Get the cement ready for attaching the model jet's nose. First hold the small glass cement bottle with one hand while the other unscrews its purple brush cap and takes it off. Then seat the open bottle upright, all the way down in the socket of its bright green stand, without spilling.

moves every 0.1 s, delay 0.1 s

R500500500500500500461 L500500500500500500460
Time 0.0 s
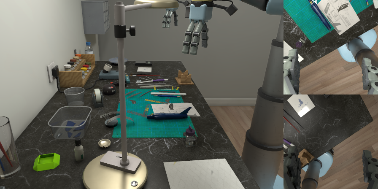C525 R545549603500600501557499582104e607469558 L546547436499600500558501582104e600507380

R497499497499499502500 L502501497500501501460
R492496493497497506500 L505503493500504501460
R486493485494493512500 L507506485500507502460
R479489476492489519500 L507510477500510503460
R474486469491485524500 L503513470500512502469
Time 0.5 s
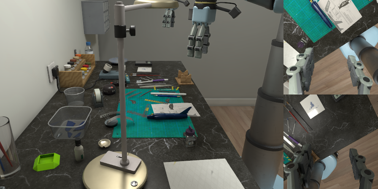C525 R540547597485599493549514586065e612478555 L548550431496600499565503576048e602502372

R472484466492483527500 L496514466500513501500
R472483465494483529500 L491514465500512500500
R472482464495483531500 L489514465500511499500
R473481464497483532500 L489514466500511499500
R473480464499483534500 L489514466500511500500
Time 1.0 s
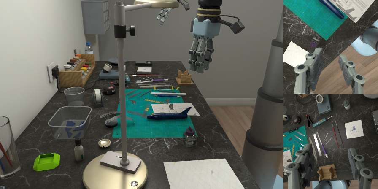C525 R525538579444578473507537593065e622491548 L544557413497600500580503560032e590482349

R474479463502484535500 L488513466500510499500
R474478462504485535500 L487513467500509498500
R475478462506487536500 L487511472500508498500
R475477462507489537500 L489509479500506499500
R476478463507492536500 L493505487499504499500
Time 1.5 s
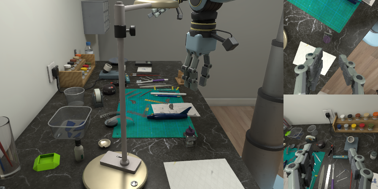C525 R512527559416537459464518591065e626498539 L537564398500600501588500547032e579468342

R478478465507495534500
R483482472506497527500
R489487481505499519500 L500500500
R495493490503500510500
R498498496501500504500
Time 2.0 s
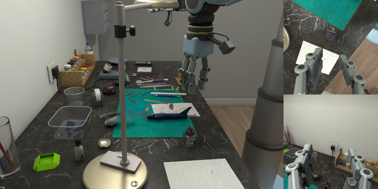C525 R504519547410505457456492590065e622498533 L536565397500600500589500545032e579468342

hold
hold
R501499500
R501502500 L501502500
R501508500e500509500 L501508500e500507499
R500517500e500518500 L501516500e498515499
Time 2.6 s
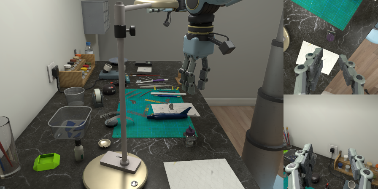C525 R504520547410504457456492590065e622498533 L537565397500600500589500545032e579469342

R500525500e500524500 L500524500e500523500
R500528500e499522501 L500528500e505530503
R500526500e499521501 L500527500e505529503
R501523500e500522500 L500523500e501524501
R500520500e500523499 L500520500e498519499
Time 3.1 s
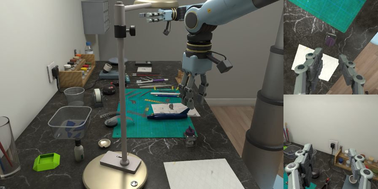C525 R504533547410504457456492590065e622510533 L537578397500600500589500546032e580483343

R500521500e500523499 L500520500e498519499
R500520500e500523499 L500519500e497518499
R501514500e502524498 L500515500e492511497
hold
R500500500
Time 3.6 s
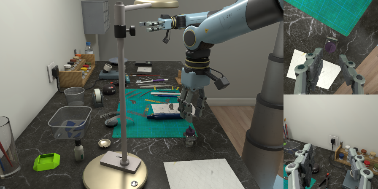C525 R504542547410504457456492590065e623521533 L536588397500600500589500545032e578490342

hold
hold
hold
L500502501500503500492
L500505501500506500500
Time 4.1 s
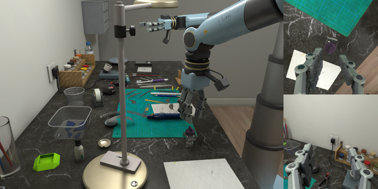C525 R504542547410504457456492590065e622521533 L536587397500600500589500545032e578490342

L500510501501511500500
L500513501501515500500
L500515501500515500500
L500516500500512500500
L500515501500508501500
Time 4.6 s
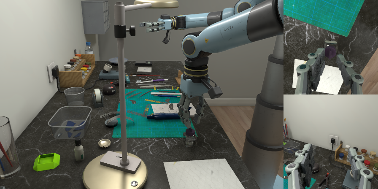C525 R504542547410504457456492590065e622521533 L536594397501600500597499523024e585499346

L500513500
L501508500500501500500
L501504500
hold
hold
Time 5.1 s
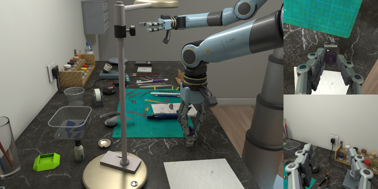C525 R504542547410504457456492590065e622521533 L536598397500600500598500520024e587503349

L500502499500500500490
L500502499500500500490
L500502499500500500490
L500503499500499500492
L500502499500499500493
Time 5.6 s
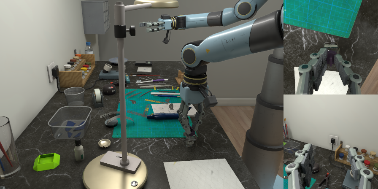C525 R504542547410504457456492590065e622521533 L536598397500600500598500519013e587503348

L501503499500499500490
L501502500500500500500
hold
hold
L500502499
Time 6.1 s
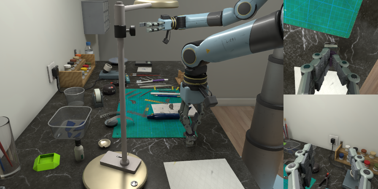C525 R504542547410504457456492590065e622521533 L536598397500600500598500519005e587503348

hold
hold
L500498500
L499492502500501501500
L496483512502504504500
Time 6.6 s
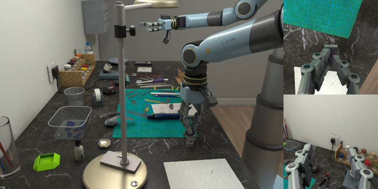C525 R504542547410504457456492590065e622521533 L536597398500600500598500519005e587502348

R501500500 L493476525504508507500
L489473539506512511500
L486474549507515515500
L485477555508515517500
L486481557508515517500
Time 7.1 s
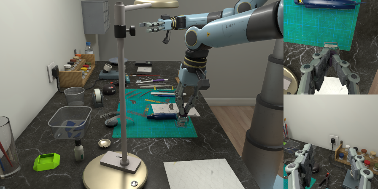C525 R504542547410504457456492590065e622521533 L530584418480597512598520499005e589506351

L485487558507513517500
L484493559505511516500
L484499559504510513500
L484503559502509510500
L484505558501508507500
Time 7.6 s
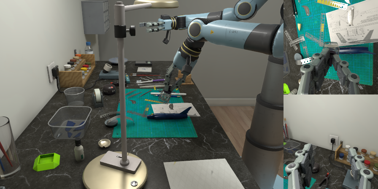C525 R504542547410504457456492590065e622521533 L522581448461588526588544483005e604529380

L485506559499508504500
L485504559498509502500
L484501558498510500500
L481496556497511499500
L478491553496511497500
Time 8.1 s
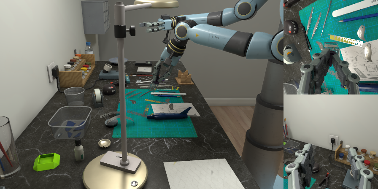C525 R504542547410504457456492590065e622521533 L514583475462588529583546469005e600537415

L476484550496511496500
L474477546495512495500
L474470542494513495500
L476464539493513494500
L480460538493513493500
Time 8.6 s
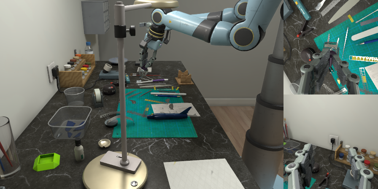C525 R504542547410504457456492590065e622521533 L500571501478594525577533445005e577530441

L484457538494513493500
L487456539495514494500
L490456539495514495500
L492457540495514495500
L493457540495514496500
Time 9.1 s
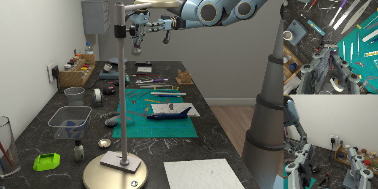C525 R504542547410504457456492590065e622521533 L494551519493598519565519426005e557510462

L494457540495515498500
L495458538495514499500
L497465530496512499500
L498474520497509500500
L500486510
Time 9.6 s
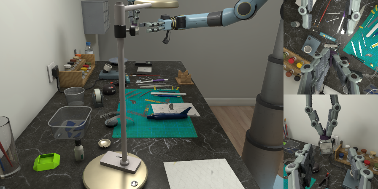C525 R504542547410504457456492590065e622521533 L491530538501600509545508411005e546481476

L500494504
L500499500500500500500
hold
hold
hold
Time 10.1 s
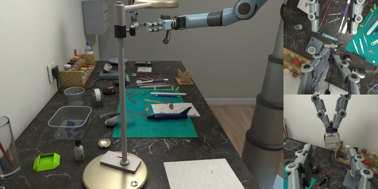C525 R504542547410504457456492590065e622521533 L491529540500600509544508410005e546479477

L501499500
hold
hold
L501498500
hold
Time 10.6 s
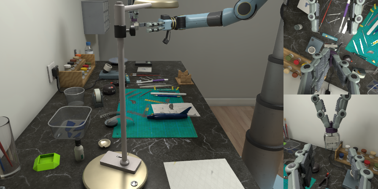C525 R504542547410504457456492590065e622521533 L491529540500600509544508410005e546479477

L501499499
hold
hold
R500499499500500500491
R496500498
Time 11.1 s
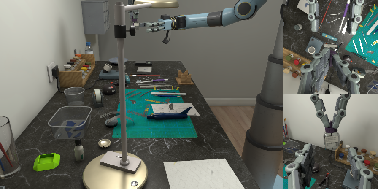C525 R504542547410504457456492590065e622521533 L491529539500600509544508410005e546479477

R492500497
R485501494
R481502492
R480502492
R483501493
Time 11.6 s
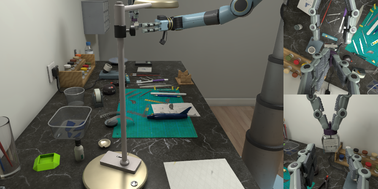C525 R496543544410504456456492590056e615514535 L491529540500600509544508410005e546479477

R488501495
R493500496
hold
hold
hold
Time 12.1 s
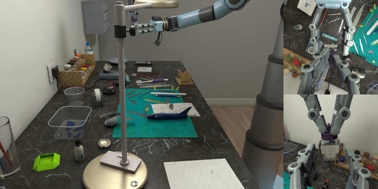C525 R492543542410504457456492590056e610510536 L491529540500600509544508410005e546479477

R500500500500500500460
R500499500500500500460
R500499500500500500460
R501500499500500500460
R501500500500500500490
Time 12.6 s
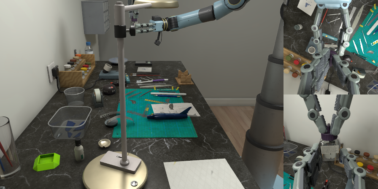C525 R492543542410504456456492590035e610510536 L491529540500600509544508410005e546479477

R501499500500500500490
R500499500500500500490
hold
hold
hold
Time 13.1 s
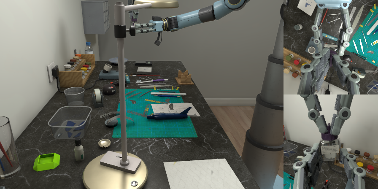C525 R492543542410504456456492590035e610510536 L491529540500600509544508410005e546479477

hold
hold
L501499500500493499500
L501499500500483498500
L500498500500469497500
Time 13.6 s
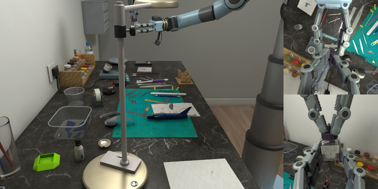C525 R492543542410504456456492589035e610510536 L491529540500600509549508413005e546479477

L500498500500457496500
L500498499500449495500
L500499499500446495500
L500498499499446494500
L501498499499446494500
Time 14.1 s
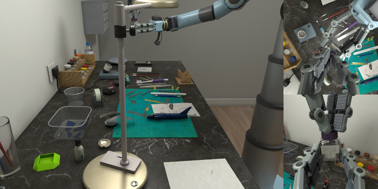C525 R492543542410504456456492589035e610510536 L491528540500600510599501485005e546479477

L501498499499446494500
L501498499499446495500
L501498499499446494500
L501498499499446494500
L501499499499446494500
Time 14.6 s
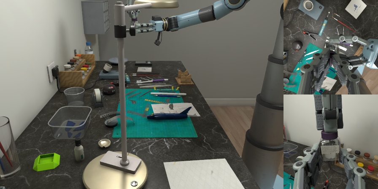C525 R492543542410504456456492589035e610510536 L491528540500600510575494566005e546479477

L502498499499446494500
L502498499500446494500
L502498499500446494500
L502498499499446494500
R500500500 L502498499499446494500
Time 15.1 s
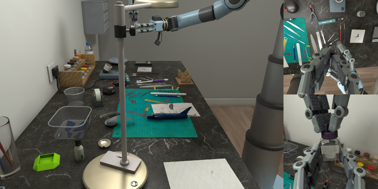C525 R492543542410504456456492589035e610510536 L491528539499600509478491597005e546480477

L503498499500446494500
L503498499500446494500
L502498500500446494500
L502498500500446494500
L502498500500446494500
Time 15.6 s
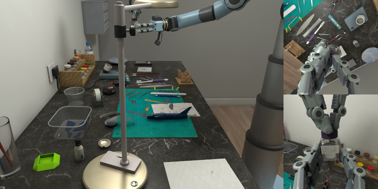C525 R492543542410504456456492590035e610510536 L491528539499600509411495545005e546480477

L502498500500446494500
L502497500500448494500
L502497500500452495500
L501496500500463496500
L501495500500475497500
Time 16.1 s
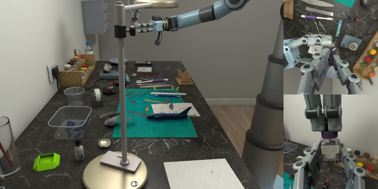C525 R492543542410504456456492590035e610510536 L491528539500600509409504458005e546480477

L501494500500487499500
L501497499
L501499499500500500500
hold
hold
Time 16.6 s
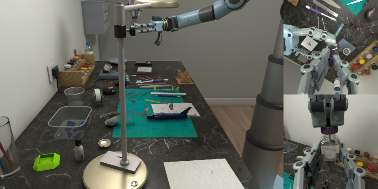C525 R492543542410504456456492590035e610510536 L492526539500600509417505444005e546480477

hold
hold
L500495500
L500489499
L500481498
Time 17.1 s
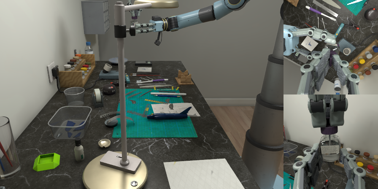C525 R492543542410504456456492590035e610510536 L491524539500600509417505444005e546479477

L501477497500501500500
L500478496499502500500
L498484492498504501500
L492496480494512503500
L486508468491521505500
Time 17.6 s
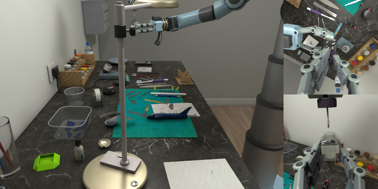C525 R492543542410504456456492590035e610510536 L490516535499600506413502451005e545479476

L483520455487530506500
L484527447484535506500
L489533445482538504500
L495537446482538502500
L502540447482538499500
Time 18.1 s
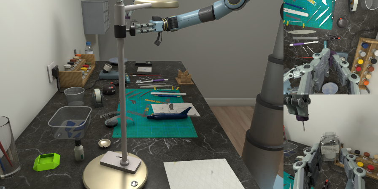C525 R492543542410504456456492590035e610510536 L483528512489598485401489504005e549496468

L508541448482537497500
L514541450482535494500
L518540450482534492500
L521537449482534490500
L523535448482533488500
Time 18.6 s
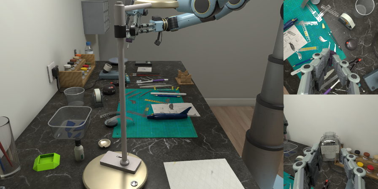C525 R492543542410504456456492590035e610510536 L490551483481591464428512568005e562517456

L524532446481532485500
L524530445479532483500
L523527443479531481500
L523524442479530480500
L524522441479528479500
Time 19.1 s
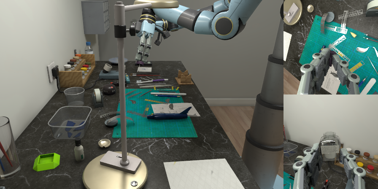C525 R492543542410504456456492590035e610510536 L500564458482582446476549584005e576530440

L524520441480527478500
L525519441481526477500
L525518441482525477500
L527518442482525477500
L527518443483525477500
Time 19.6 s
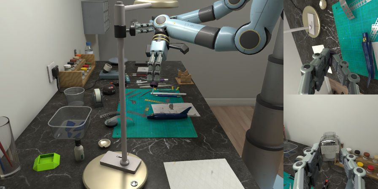C525 R492543542410504456456492590035e610510536 L514575425481567428543572555005e590536420

L527519443483525476500
L527520444484524475500
L527522445484523474500
L526523445484523473500
L524525445484522472500
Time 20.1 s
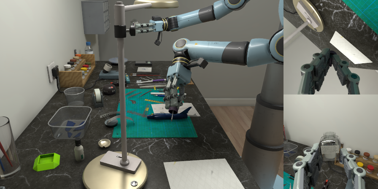C525 R492543542410504456456492590035e610510536 L526585399476555420583554513005e605535398

L522526445484520472500
L520526447484517473500
L519524451486514476500
L514522462490510482500
L510520475494506488500
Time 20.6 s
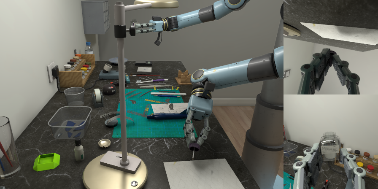C525 R492543542410504456456492590035e610510536 L537600370473543414596506473005e609530384

L505517489497503494500
L502514497
L500509501
L500504501
hold
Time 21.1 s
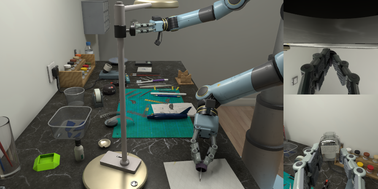C525 R492543542410504456456492590035e610510536 L538606367473542413596500470005e607531386

hold
hold
hold
hold
L500500500
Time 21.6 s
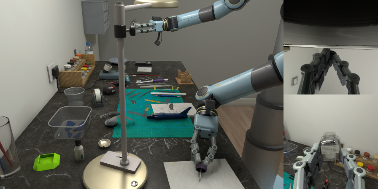C525 R492543542410504456456492590035e610510536 L538606367473543414596500470005e607531386

hold
L499500500
hold
hold
L500500500500500500516
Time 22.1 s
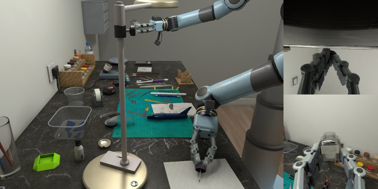C525 R492543542410504456456492590035e610510536 L538606367473543414596500471005e607531386

hold
hold
hold
L501499500
L501496501
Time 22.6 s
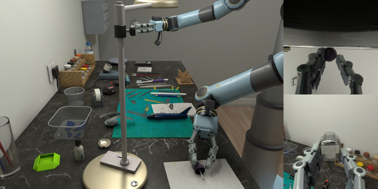C525 R492543542410504456456492590035e610510536 L538606367473543414596500470022e607531386

L501492503500500500530
L501485508
L500479515502499501500
L494476527505497503500
L488475539509496505500
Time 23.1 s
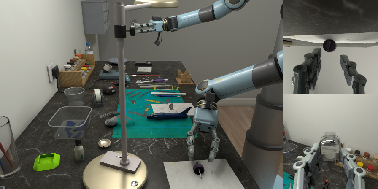C525 R492543542410504456456492590035e610510536 L538600372474544414596502471050e610531385

L483475549512495506500
L480475555514494507500
L479477558515493508500
L480479559515492508500
L480482560515492507500
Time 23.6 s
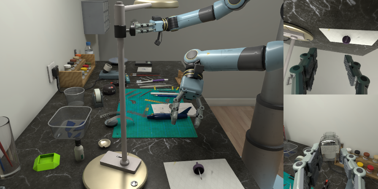C525 R492543542410504456456492590035e610510536 L528586401476562425597520486052e606535399

L480485560516491506500
L479487561516491506500
L478488561516491505500
L478489561515491504500
L478489561516491504500
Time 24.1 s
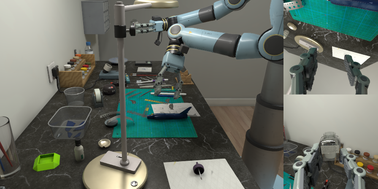C525 R492543542410504457456492590035e610510536 L518580430479577440595530506052e594537421

L478486561516491503500
L478483560517492503500
L479480559518492502500
L481477558519492501500
L482472556519492500500
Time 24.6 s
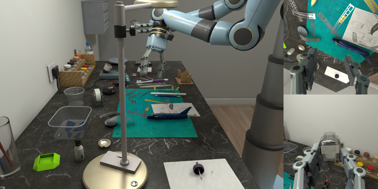C525 R492543542410504457456492590035e610510536 L506570464484592464590528532052e579531439

L484469556520493500500
L486466555520495500500
L488463554519497499500
L490461553518499499500
L491461553518500500500
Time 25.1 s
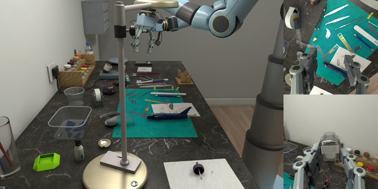C525 R492543542410504457456492590035e610510536 L499554490487599492587516546052e567522451

L492460553518501501500
L493460552517502501500
L493459552517502501500
L494460552517502501500
L494464549516503501500
